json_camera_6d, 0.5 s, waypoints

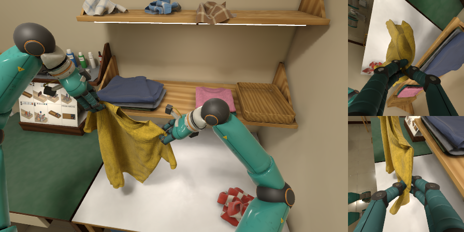R -38 69 619, -61 33 72, 38 -67 64, 0, tips 0 -5 146, 12 6 148, -12 5 147. L -242 -34 571, 24 54 80, -31 -74 59, 0, tips 0 4 146, 12 -3 148, -12 -4 147. Base. Camera 1601, -1 -80 -60
{"right": {"position": [-0.038, 0.069, 0.619], "rotation": [-0.692, -0.666, -0.279, 0.384, -0.667, 0.639], "gripper": 0.000, "thumb": [0.000, -0.005, 0.146], "index": [0.012, 0.006, 0.148], "middle": [-0.012, 0.005, 0.147]}, "left": {"position": [-0.242, -0.034, 0.571], "rotation": [-0.921, 0.389, 0.012, -0.307, -0.744, 0.594], "gripper": 0.000, "thumb": [0.000, 0.004, 0.146], "index": [0.012, -0.003, 0.148], "middle": [-0.012, -0.004, 0.147]}, "base": [0.000, 0.000, 0.000]}

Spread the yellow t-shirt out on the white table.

{"right": {"position": [-0.019, 0.052, 0.562], "rotation": [-0.888, -0.441, -0.128, 0.250, -0.700, 0.669], "gripper": 0.000, "thumb": [0.000, 0.025, 0.127], "index": [0.012, -0.020, 0.134], "middle": [-0.012, -0.017, 0.135]}, "left": {"position": [-0.258, 0.001, 0.555], "rotation": [-0.960, 0.230, 0.157, -0.066, -0.736, 0.674], "gripper": 0.000, "thumb": [0.000, -0.025, 0.127], "index": [0.012, 0.022, 0.133], "middle": [-0.012, 0.017, 0.135]}, "base": [0.001, 0.000, 0.000]}
